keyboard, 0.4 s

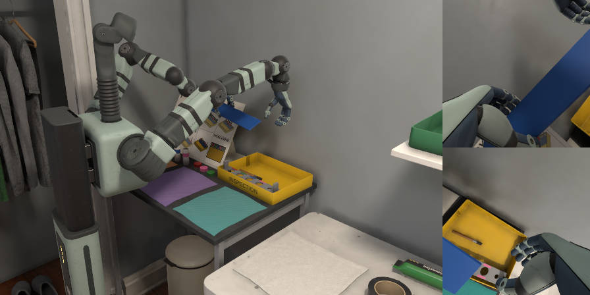R 190 482 1457, -50 85 -20, 78 53 32, 41, tips 13 13 105, 18 66 105, 4 66 105, -10 66 102. L 18 496 1622, 40 89 23, -73 46 -50, 57, tips 12 -5 105, 18 -74 106, 3 -75 105, -10 -74 101. Base. Camera 757, 0 38 93, 100 0 0

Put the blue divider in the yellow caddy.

R> a8 f5 w11 L> d21 f18 s22 i4 e3 l7 x15
